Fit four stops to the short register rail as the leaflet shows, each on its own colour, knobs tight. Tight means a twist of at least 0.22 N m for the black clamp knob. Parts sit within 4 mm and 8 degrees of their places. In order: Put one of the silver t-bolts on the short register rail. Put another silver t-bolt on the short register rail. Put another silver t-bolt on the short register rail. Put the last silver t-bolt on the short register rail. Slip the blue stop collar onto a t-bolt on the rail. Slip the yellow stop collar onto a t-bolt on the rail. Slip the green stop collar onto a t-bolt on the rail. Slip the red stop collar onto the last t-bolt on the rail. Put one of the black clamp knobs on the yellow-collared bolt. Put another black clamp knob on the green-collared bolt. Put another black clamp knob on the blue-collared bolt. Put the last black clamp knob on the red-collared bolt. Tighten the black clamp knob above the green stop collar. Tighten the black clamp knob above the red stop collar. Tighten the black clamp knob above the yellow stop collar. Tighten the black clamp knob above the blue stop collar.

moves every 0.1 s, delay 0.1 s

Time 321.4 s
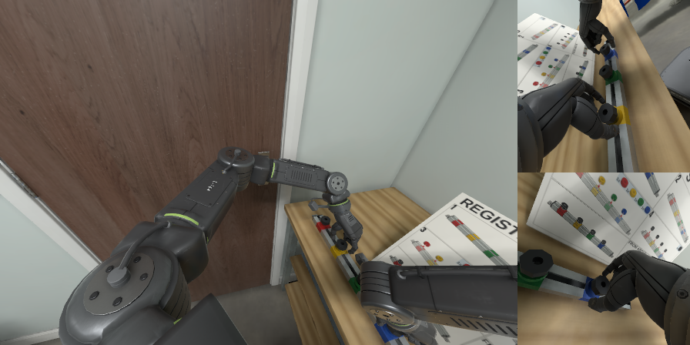C535 R578626281500600500599500488031t513510604i513569605m505536562r492534555l482533550e589528246 L568626330500600499443501582030t513490604i513431605m506464562r492466554l482467549e486564343

Ll500500501
Lr500500502
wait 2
R500494499500496500500t500497500i500503500 L500494499500495500500t500503500i500497500
R500488499500491500500t500496500i500504500 L500488499500490500500t500504500i500496500
R500479498500484500500 L500479499500483500500i500496500
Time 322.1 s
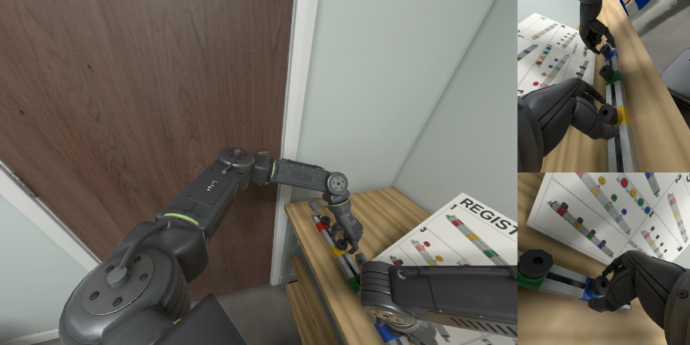C535 R578626281500600500599500489031t513509604i513569605m505536562r492534555l482533550e589528246 L568626329500600499442501582031t513491604i513431605m506464562r492466555l482467550e485564343

R501472497500479500500 L498471499500479500500
R504465492500480500500 L493464502500480500500e479474503
R507460486500484500500 L487458507500485500500e475472502
R512456480e508467455 L481455511500491500500
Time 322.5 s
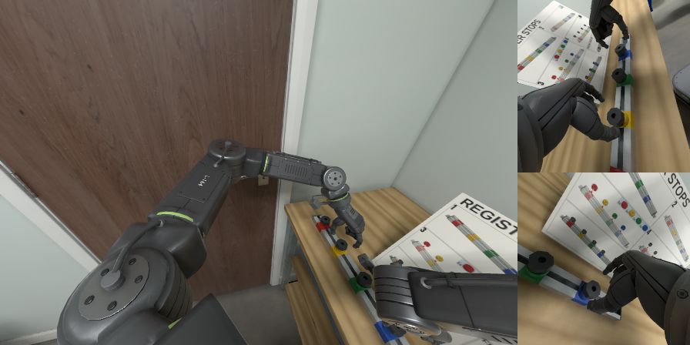C535 R579616280500600500599500512036t512506604i513573605m505536562r492534555l482533550e591518236 L567616330500600499425501566036t513494604i513427605m506464562r492466556l482467550e478555344

R514455476500496500500e507469451 L477455513
R513461478 L479462512
R509471482 L483471510
R505484489 L491483506
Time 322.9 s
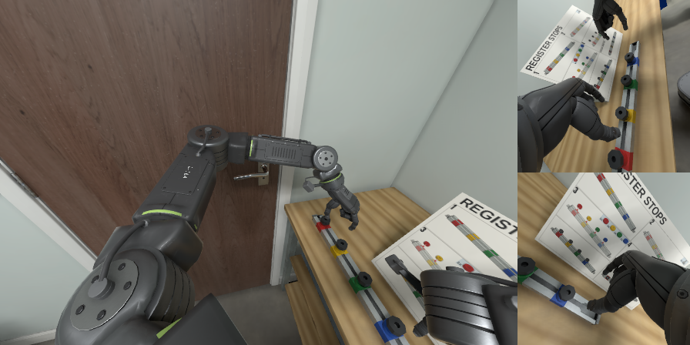C535 R583602273500600500598500518036t512506604i513573605m505536562r492534555l482533550e593508221 L560602335501600499421501561036t513494604i513427605m506464562r492466556l482467550e469549345

R503493495
R501498498
L499499499
hold
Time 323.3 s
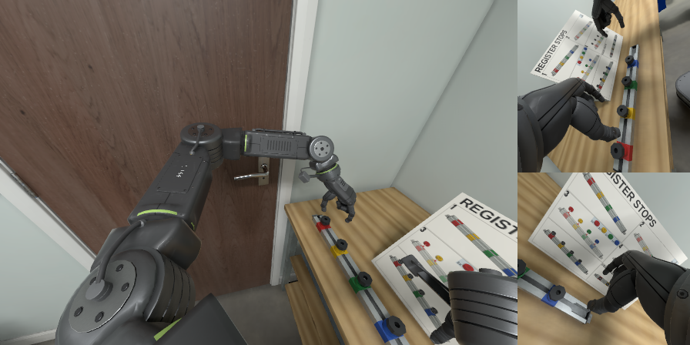C535 R584599271500600500598500517036t512506604i513573605m505536562r492534555l482533550e594507218 L558599336500600499421501561036t513494604i513427605m506464562r492466556l482467550e468549345

L499499498
hold
hold
hold
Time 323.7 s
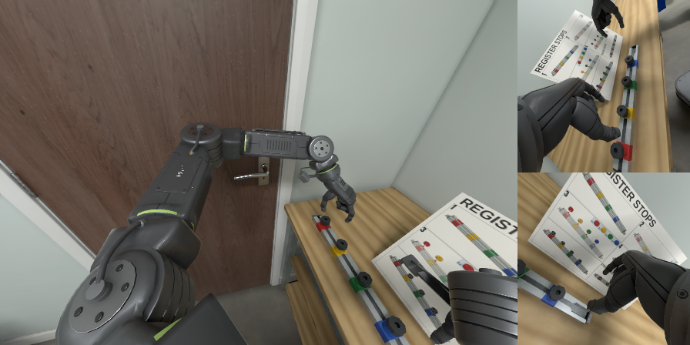C535 R584599271500600500598500517036t512506604i513573605m505536562r492534555l482533550e594507218 L558599336500600499421501561036t513494604i513427605m506464562r492466556l482467550e468549345

hold
hold
hold
hold
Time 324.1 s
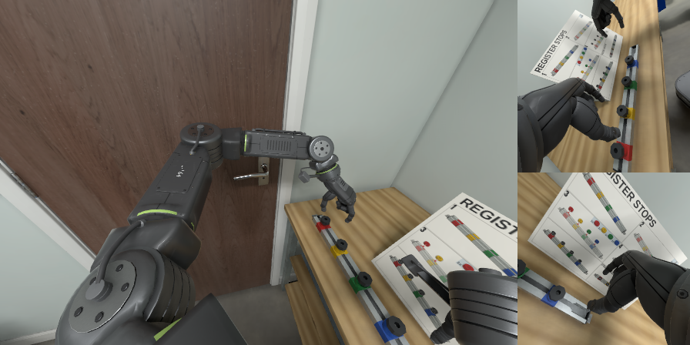C535 R584599271500600500598500517036t512506604i513573605m505536562r492534555l482533550e594507218 L558599336500600499421501562036t513494604i513427605m506464562r492466556l482467550e468549345

hold
hold
hold
hold
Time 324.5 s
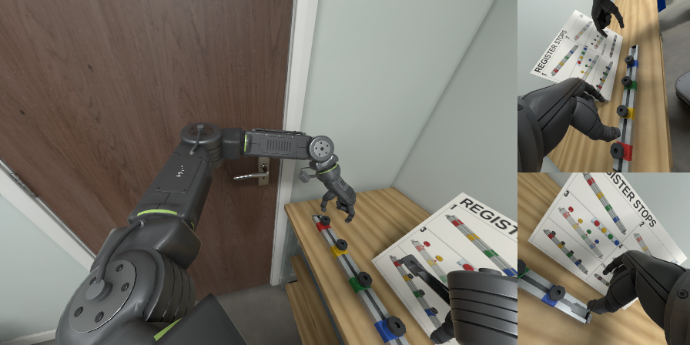C535 R584599271500600500598500517036t512506604i513573605m505536562r492534555l482533550e594507218 L558599336500600499421501562036t513494604i513427605m506464562r492466556l482467550e468549345

done
